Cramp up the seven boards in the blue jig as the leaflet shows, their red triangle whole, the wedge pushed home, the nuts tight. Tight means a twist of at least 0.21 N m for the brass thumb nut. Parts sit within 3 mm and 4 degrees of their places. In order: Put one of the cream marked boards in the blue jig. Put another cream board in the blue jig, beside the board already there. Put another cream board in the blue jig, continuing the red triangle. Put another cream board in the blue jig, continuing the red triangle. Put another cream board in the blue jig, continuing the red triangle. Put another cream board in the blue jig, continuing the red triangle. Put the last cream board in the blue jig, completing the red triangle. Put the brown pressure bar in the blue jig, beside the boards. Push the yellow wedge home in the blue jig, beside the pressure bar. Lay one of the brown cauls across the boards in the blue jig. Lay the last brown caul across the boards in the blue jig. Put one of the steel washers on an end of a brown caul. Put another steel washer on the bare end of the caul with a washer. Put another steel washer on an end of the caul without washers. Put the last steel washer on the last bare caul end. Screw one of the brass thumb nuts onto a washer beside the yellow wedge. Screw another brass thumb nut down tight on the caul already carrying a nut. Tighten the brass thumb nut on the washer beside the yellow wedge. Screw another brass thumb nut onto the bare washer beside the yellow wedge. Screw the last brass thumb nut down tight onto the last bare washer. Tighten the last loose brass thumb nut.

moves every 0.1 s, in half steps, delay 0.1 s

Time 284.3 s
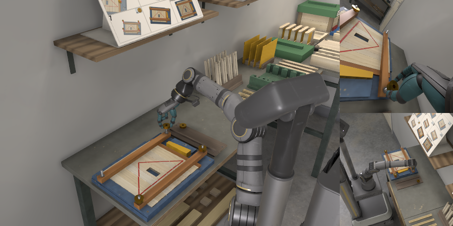C532 R496681517500600500403500477012t514522604i514556605m505538553e560645459

R500512500
R500514500
R500514500
R500514500
R500514500
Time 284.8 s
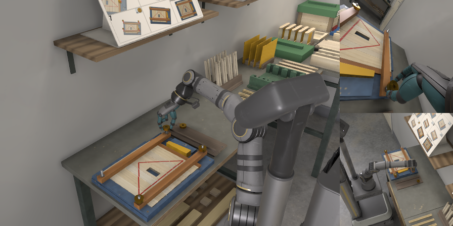C532 R496684517500600500403500477012t513522604i514556605m505538553e560645459

hold
hold
hold
hold
R501500502500498500500t501514496i501486496
Rt500504499i500496499
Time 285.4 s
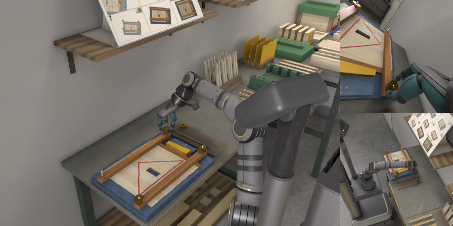C532 R496685517500600500403500477012t513522604i514556605m505538553e561645459

R503500501t500499500i500501500
R505498504500502500500t500498500
R513498522t500498500i501501500
R524498539t500497500i500501500
R537500543t500494500i500503500m500500502
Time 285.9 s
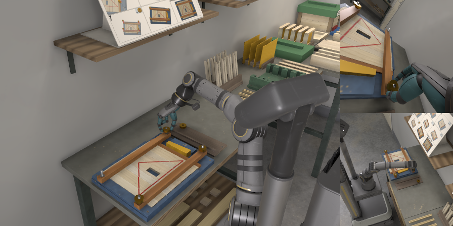C532 R497685518499600500403499477017t513520604i514562606m505538553e561646461

R550502533t500495500i500501499m500500505
R553502503t500497500i500498499m500498506e526496489
R548500476i500495499m500499506e529480466
R530500452i501493499m500500505
R506500440499498498500
